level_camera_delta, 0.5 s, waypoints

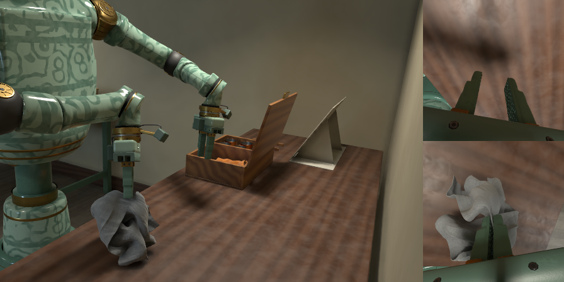R -171 365 786, 10 94 -34, 6 -34 -94, 3. L 1 360 1095, -6 99 -15, 54 -10 -84, 33. Base. Camera 516, 2 28 96, 100 -7 0

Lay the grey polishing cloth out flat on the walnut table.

R500500500500500500502 L485506480494491506517 B500500500
